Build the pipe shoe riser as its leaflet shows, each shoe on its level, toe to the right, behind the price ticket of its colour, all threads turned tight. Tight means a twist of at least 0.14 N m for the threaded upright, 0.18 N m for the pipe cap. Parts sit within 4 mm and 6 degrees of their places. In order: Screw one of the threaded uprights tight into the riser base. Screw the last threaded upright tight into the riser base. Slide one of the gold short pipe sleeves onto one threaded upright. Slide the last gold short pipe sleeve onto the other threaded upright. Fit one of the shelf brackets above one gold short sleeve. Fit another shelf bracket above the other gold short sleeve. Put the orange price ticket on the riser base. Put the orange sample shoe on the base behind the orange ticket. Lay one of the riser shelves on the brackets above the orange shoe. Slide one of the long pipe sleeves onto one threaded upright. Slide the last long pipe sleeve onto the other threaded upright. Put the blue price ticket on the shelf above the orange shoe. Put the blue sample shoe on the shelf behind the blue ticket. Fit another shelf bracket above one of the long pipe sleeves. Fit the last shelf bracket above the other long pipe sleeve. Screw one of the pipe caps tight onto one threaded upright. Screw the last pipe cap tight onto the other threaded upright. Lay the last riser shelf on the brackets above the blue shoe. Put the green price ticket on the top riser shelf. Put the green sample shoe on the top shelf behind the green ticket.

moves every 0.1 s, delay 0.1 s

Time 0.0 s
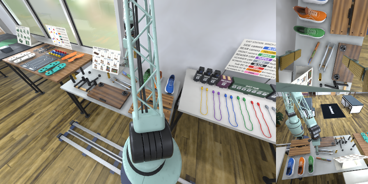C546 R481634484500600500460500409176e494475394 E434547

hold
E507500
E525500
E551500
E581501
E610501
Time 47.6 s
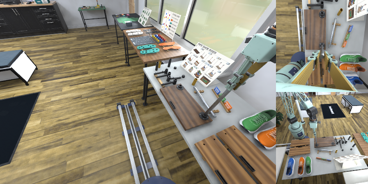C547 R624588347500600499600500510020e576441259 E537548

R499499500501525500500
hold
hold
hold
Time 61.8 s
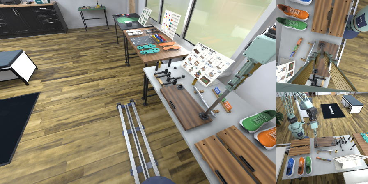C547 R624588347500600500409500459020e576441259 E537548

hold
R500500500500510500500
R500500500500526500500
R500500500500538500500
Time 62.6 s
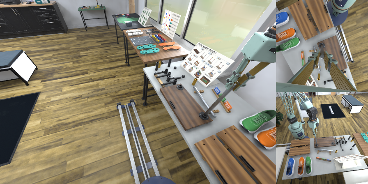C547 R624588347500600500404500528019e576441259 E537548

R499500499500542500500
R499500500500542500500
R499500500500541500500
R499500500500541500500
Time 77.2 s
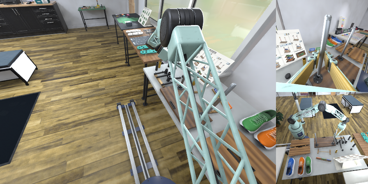C547 R596612425582539458454500411020e536525356 E537548

R500505500
R500505500
R500504500
R500504500
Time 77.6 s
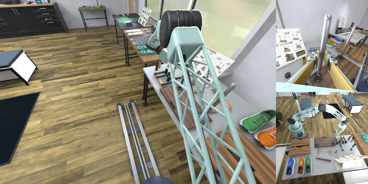C547 R596615425582539458454500411020e536526356 E537548

R500505500
R500505500
R499505500
R499504500
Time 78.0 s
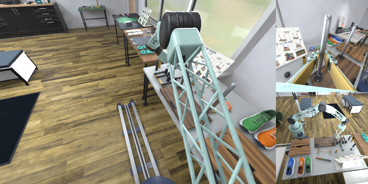C547 R596617425582540458454500411020e536527357 E537548

R500504500
R500505499
R500505500
R500504500
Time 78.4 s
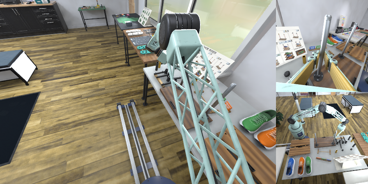C547 R596619425582540458454500411020e536528357 E537548

R499505500
R500499500
hold
R499499500
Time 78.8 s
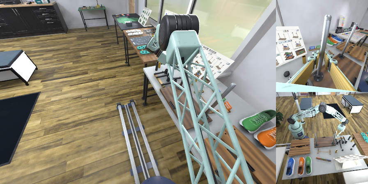C547 R596620425582539458454500411020e536529358 E537548

hold
hold
hold
R499500500500500500525
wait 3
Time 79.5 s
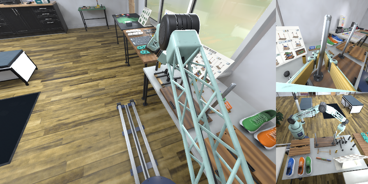C547 R596620425582539458454500411020e536529358 E537548

hold
hold
hold
hold
R492494505
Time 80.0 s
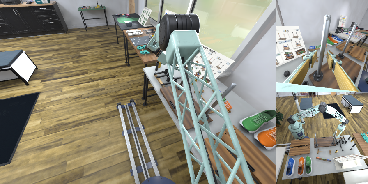C547 R596620425582539458454500411045e536529358 E537548

R483486509500500501500
R476477512502499503500
R477471512503498506500
R485466507506497511500
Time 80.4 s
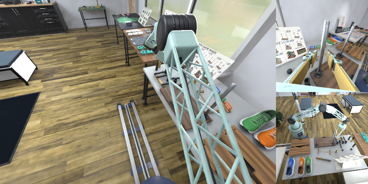C547 R590614428581541458454500411045e533528357 E537548

R496466502508496516500
R503462498509496519500
R503462500509495521500
R502460500510495523500
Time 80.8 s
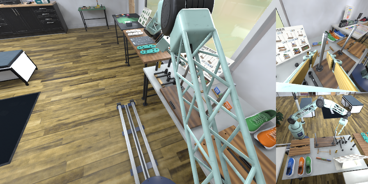C547 R586600430573559467459500409045e535509347 E537548

R504459498510495525500
R506459497510494527500
R509464496510494529500
R512470494509494529500
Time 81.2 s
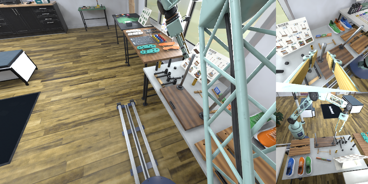C547 R588584429552583481467499406045e546485330 E537548

R516481492508494528500
R518490491508495526500
R519498491506496522500
R516503492505497517500
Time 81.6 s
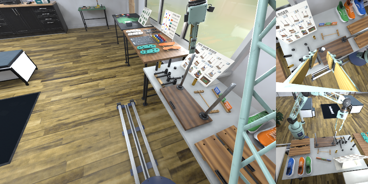C547 R593575426519598495476500403045e563471315 E537548

R512506494503498512500
R508505496502499507500
R504503498500500504500
hold
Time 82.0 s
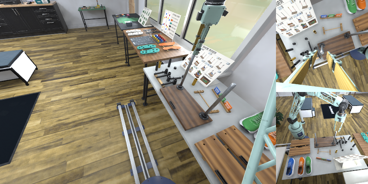C547 R599576424501600500479500402045e572469311 E537548

R501500500
hold
hold
hold
hold
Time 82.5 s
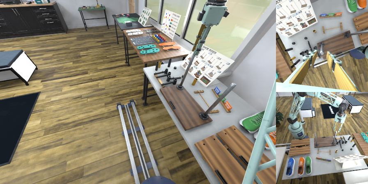C547 R599576423500600500479500402045e573469311 E537548

R500509499
R501518499
R501522500
R501518500501500500500
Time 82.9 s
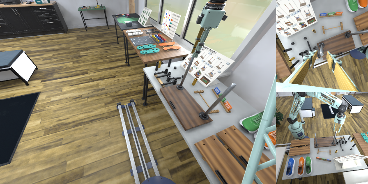C547 R599581423500600499479499402045e573469311 E537548

R500514499
R500509500
R500504500
hold
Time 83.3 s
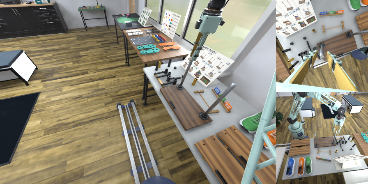C547 R599586423500600500479500402045e573470312 E537548

hold
R500500500500500500460
R500500500500500500460
R500500500500500500460
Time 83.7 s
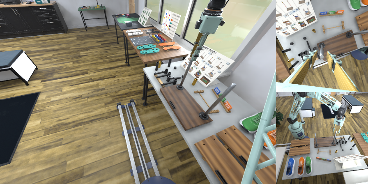C547 R599586423500600500479500402043e573470312 E537548

R500500500500500500463
hold
hold
R500500500500503500500
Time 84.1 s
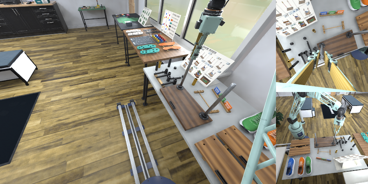C547 R599586423500600500479500402020e573470312 E537548

R500500500500517500500
R500500500500532500500
R500500500500540500500
R500500500500541500500
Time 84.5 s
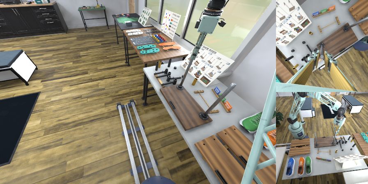C547 R599586423500600500450500414020e573470312 E537548

R500500500500541500500
R500500500500541500500
R500500500500541500500
R500500500500541500500
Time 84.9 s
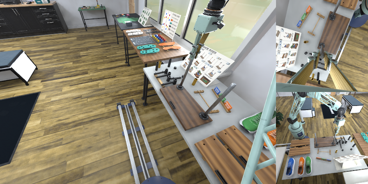C547 R599586423500600500409500458020e573470312 E537548

R500500500500541500500
R500500500500541500500
R500500500500541500500
R500500500500541500500
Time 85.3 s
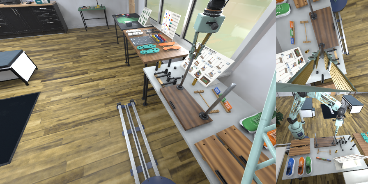C547 R599586423500600500401500517020e573470312 E537548

R500500500500541500500
R500500500500541500500
R500500500500541500500
R500500500500541500500
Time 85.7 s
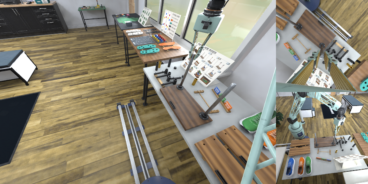C547 R599587423500600500429500570020e573470312 E537548

R500500500500541500500
R500500500500541500500
R500500500500541500500
R500500500500541500500
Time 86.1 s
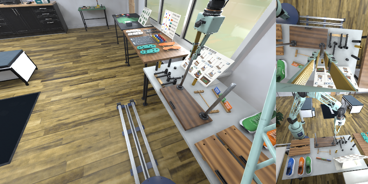C547 R599587423500600500482500598020e573470312 E537548

R500500500500541500500
R500500500500541500500
R500500500500541500500
R500500500500541500500
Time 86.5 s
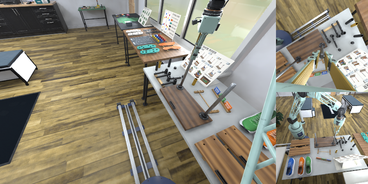C547 R599587423500600500542500591020e573470313 E537548

R500500500500541500500
R500500500500541500500
R500500500500541500500
R500500500500541500500
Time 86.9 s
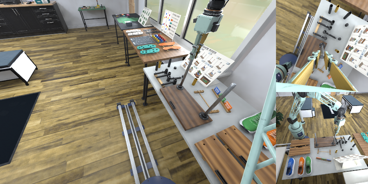C547 R599587423500600500586500551020e573471313 E537548

R500500500500541500500
R500500500500535500500
R500500500500519500500
hold
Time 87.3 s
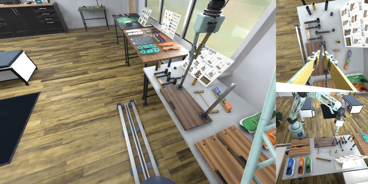C547 R599587423500600500600500499020e573471313 E537548

hold
R500500500500500500511
hold
hold
hold
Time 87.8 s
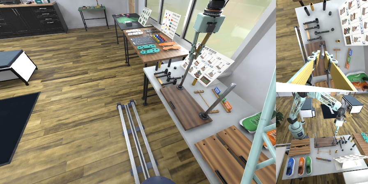C547 R599587423500600500600500498026e573471313 E537548

R500500500500499500500
R500500500500486500500
R500500500500469500500
R500500500500459500500
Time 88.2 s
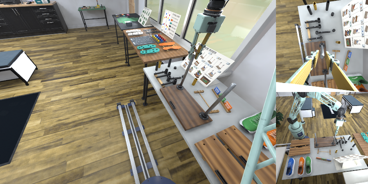C547 R599587423500600500599500512031e573471313 E537548

R500500500500457500500
R500500500500458500500
R500500500500458500500
R500500500500458500500
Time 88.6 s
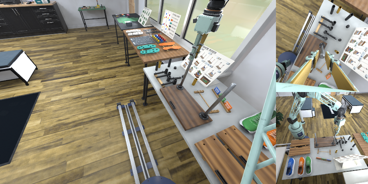C547 R599587423500600500574500568031e573470313 E537548

R500500500500458500500
R500500500500458500500
R500500500500458500500
R500500500500458500500
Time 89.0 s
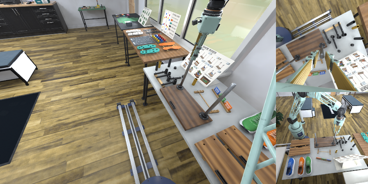C547 R599587423500600500520500598031e573470312 E537548

R500500500500458500500
R500500500500458500500
R500500500500458500500
R500500500500458500500
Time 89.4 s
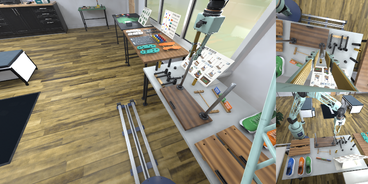C547 R599587423500600500459500591031e573470312 E537548

R500500500500457500500
R500500500500458500500
R500500500500458500500
R500500500500458500500
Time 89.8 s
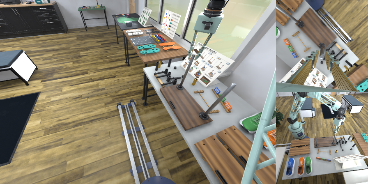C547 R599587423500600500413500550031e573470312 E537548

R500500500500458500500
R500500500500458500500
R500500500500458500500
R500500500500458499500
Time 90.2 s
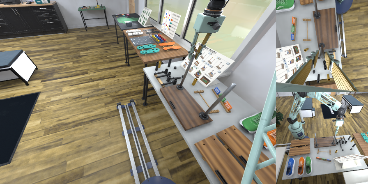C547 R599587423500600500401500489031e574470312 E537548

R500500500500458499500
R500500500500458500500
R500500500500458500500
R500500500500458500500
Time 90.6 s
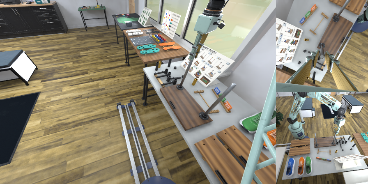C547 R599587423500600500425500434031e573470312 E537548

R500500500500457500500
R501500500500457500500
R500500500500458500500
R499500500500459500500
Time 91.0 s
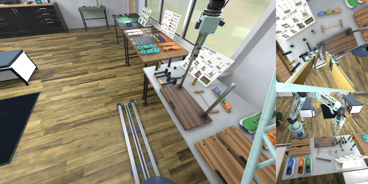C547 R599587423500600500479500402031e573470312 E537548

R500500500500458500500
R500500500500457500500
R500500500500458500500
R500500500500458500500
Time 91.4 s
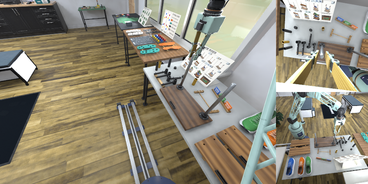C547 R599587423500600500540500408031e573470312 E537548

R500500500500458500500
R500500500500458500500
R500500500500464500500
R500500500500480500500
